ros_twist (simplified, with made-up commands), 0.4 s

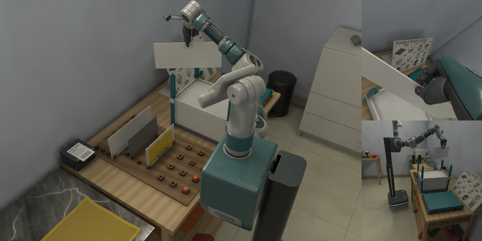R 517 -622 1275, 0 -3 -100, 46 -89 2, 0, tips 15 40 124, 23 51 125, 7 51 125, -10 41 58, -20 38 54. Base. Camera -119 671 2010, 35 -68 -64, -89 -46 0

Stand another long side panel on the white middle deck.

twist: {linear: {x: -0.151, y: -0.178, z: 0.006}, angular: {x: -0.04, y: -0.03, z: -0.66}}
gripper: {position: 0.000}
thumb: {thumb_x: 0.000, thumb_y: 0.000, thumb_z: 0.000}
index: {index_x: 0.000, index_y: 0.000, index_z: 0.000}
middle: {middle_x: 0.000, middle_y: 0.000, middle_z: 0.000}
ring: {ring_x: 0.000, ring_y: 0.000, ring_z: 0.000}
little: {little_x: 0.000, little_y: 0.000, little_z: 0.000}
cmd_vel: {linear: {x: 0.000, y: 0.000}, angular: {z: 0.000}}
